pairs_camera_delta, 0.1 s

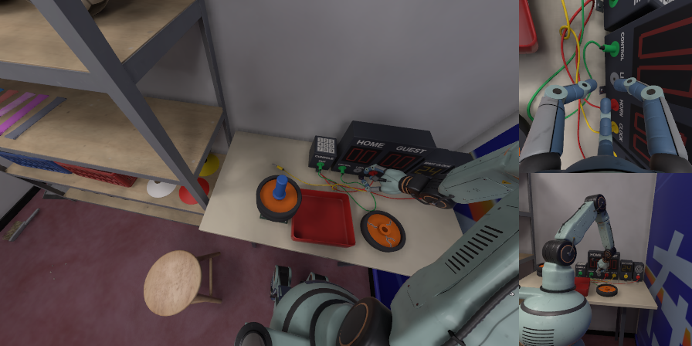R 456 19 725, -21 -13 97, 64 -77 4, 29, tips 0 -23 147, 20 11 147, -19 11 147. Base. Camera 1506, 0 -52 -86

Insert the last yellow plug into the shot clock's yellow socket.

position x=-63 y=-11 z=+12 rotation rx=-0.6 ry=-4.5 rz=-4.4 grip=-1 thumb thumb_x=+0 thumb_y=+0 thumb_z=+0 index index_x=+0 index_y=+0 index_z=+0 middle middle_x=+0 middle_y=+0 middle_z=+0 | base forward=+0 left=+0 turn_left=+0.0
